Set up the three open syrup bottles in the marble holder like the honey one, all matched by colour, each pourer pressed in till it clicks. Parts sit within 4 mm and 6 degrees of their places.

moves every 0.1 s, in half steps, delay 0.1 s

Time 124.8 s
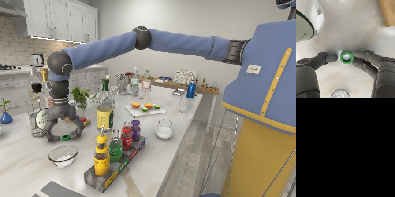C517 R414605405503600502586496551040t500468658i515530660m485530660e491481470

R506502501m500495500
R506500501t500503500i500495500m500495500
Ri500495500m500495500
Rt500498500i500495500m500499500
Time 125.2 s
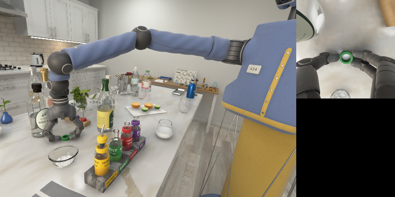C517 R414605405503600502586496550029t500472658i515524660m485524660e491481470

Rt500499500i500500499m500499499
Rt500502500i500499499m500498499
R504498499t500505499i500498498m500496498
R504494499i500497499
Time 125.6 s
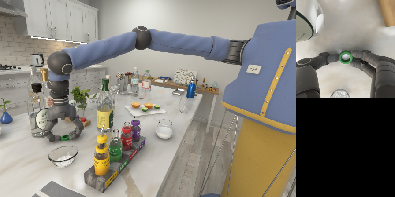C517 R414605405503600502586496550029t500472658i515524660m485523660e491481470

R508476498t500506498i500495498m500495498
R515456493i500495499
R535440480500504500500
R556432467500506500500
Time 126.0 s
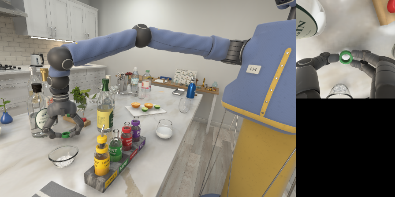C517 R416600403504600502586496550028t500473658i515523660m485523660e491478472

R570432456500510500500m500494498
R577438451500512500500
R581444448500514500500e505466493
R581444448500514498500e509450484
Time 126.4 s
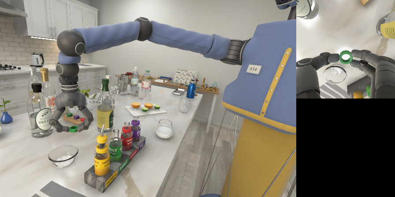C517 R431586394502600501590497543027t500473658i515523660m485523660e492469477

R583444447500514498500e508456482
R583442447500514498500e508464480
R583444447500514498500e513454473
R583444447500514498500e512458471
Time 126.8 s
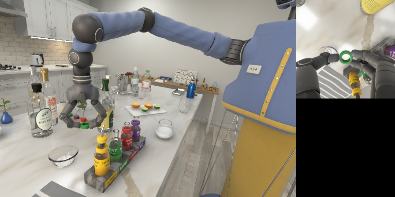C517 R451573381503600501595497532027t500473658i515523660m485523660e495454475

R583444447500514498500e512464471
R583446447500512498500e517452466
R583448447500512498500e519454463
R581452448500512500500
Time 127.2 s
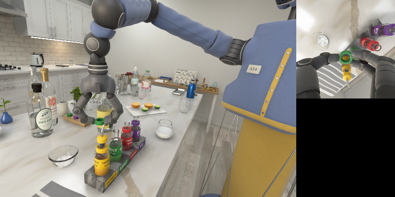C517 R466562371503600501597497523027t500473658i515523660m485523660e498446471

R568472457
R556488463500504498500
R531508481
R515518493
